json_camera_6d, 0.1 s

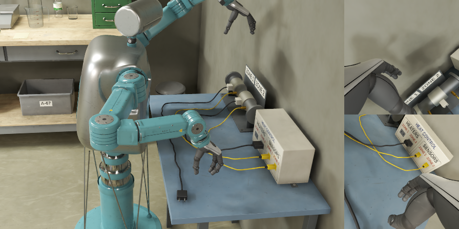R 113 196 1501, -20 90 39, 88 0 47, 45, tips 15 17 124, 21 77 125, 5 77 125. L 292 -361 1860, -3 88 47, -99 3 -12, 96, tips 15 12 123, 21 -106 124, 4 -106 125. Base. Camera 953, 3 -88 -47
{"right": {"position": [0.113, 0.196, 1.501], "rotation": [-0.429, -0.436, 0.791, 0.880, -0.003, 0.475], "gripper": 0.045, "thumb": [0.015, 0.017, 0.124], "index": [0.021, 0.077, 0.125], "middle": [0.005, 0.077, 0.125]}, "left": {"position": [0.292, -0.361, 1.860], "rotation": [0.118, 0.466, -0.877, -0.993, 0.032, -0.116], "gripper": 0.096, "thumb": [0.015, 0.012, 0.123], "index": [0.021, -0.106, 0.124], "middle": [0.004, -0.106, 0.125]}, "base": [0.000, 0.000, 0.000]}

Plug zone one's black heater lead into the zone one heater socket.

{"right": {"position": [0.087, 0.207, 1.487], "rotation": [-0.291, -0.434, 0.852, 0.943, 0.021, 0.333], "gripper": 0.045, "thumb": [0.015, 0.017, 0.124], "index": [0.021, 0.077, 0.125], "middle": [0.004, 0.078, 0.125]}, "left": {"position": [0.292, -0.361, 1.860], "rotation": [0.118, 0.466, -0.877, -0.993, 0.033, -0.116], "gripper": 0.096, "thumb": [0.015, 0.012, 0.123], "index": [0.021, -0.106, 0.124], "middle": [0.004, -0.106, 0.125]}, "base": [0.000, 0.000, 0.000]}
